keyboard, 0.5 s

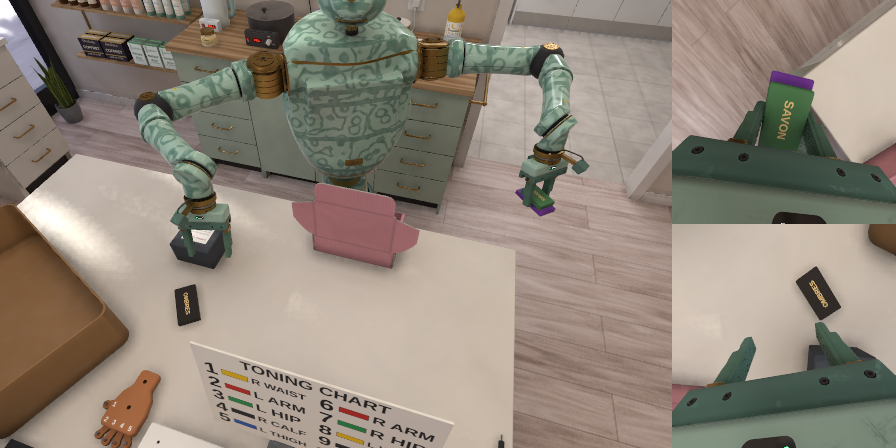R -311 775 587, -1 95 -32, -100 0 4, 80. L 531 775 758, 7 98 -20, -92 -1 -39, 49. Base. Camera 938, -1 76 65, 100 1 0

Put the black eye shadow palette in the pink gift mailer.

L> x10 B -1 -4 1.3
